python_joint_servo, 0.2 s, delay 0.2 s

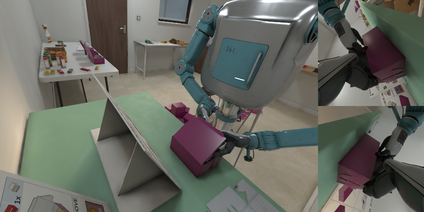R joints 22 13 -85 85 -82 -54 34, 409 41 90, 97 -17 -15, 19 96 20, 9, tips 16 29 124, 15 63 126, 6 43 73. L joints 8 46 -63 98 -110 -38 69, 416 173 91, 98 9 -15, -12 97 -20, 0, tips 15 -34 125, 17 -47 124, 7 -44 67. Torso joints 401. Base. Camera 810 326 465, -55 -66 -51, -80 59 10
right.servo_j([0.383, 0.235, -1.476, 1.476, -1.426, -0.938, 0.599])
right.gripper.move(0.009)
right.move_thumb(0.016, 0.029, 0.124)
right.move_index(0.015, 0.063, 0.126)
right.move_middle(0.006, 0.043, 0.073)
left.servo_j([0.142, 0.809, -1.098, 1.719, -1.919, -0.665, 1.200])
left.gripper.move(0.000)
left.move_thumb(0.015, -0.034, 0.125)
left.move_index(0.017, -0.047, 0.124)
left.move_middle(0.007, -0.044, 0.067)
torso.move(0.401)
base.move(0.000, 0.000, 0.000)

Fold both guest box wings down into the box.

right.servo_j([0.350, 0.314, -1.521, 1.622, -1.373, -0.938, 0.447])
right.gripper.move(0.007)
right.move_thumb(0.015, 0.031, 0.124)
right.move_index(0.015, 0.063, 0.125)
right.move_middle(0.006, 0.043, 0.074)
left.servo_j([0.143, 0.807, -1.099, 1.715, -1.921, -0.666, 1.202])
left.move_thumb(0.016, -0.040, 0.123)
left.move_index(0.018, -0.044, 0.123)
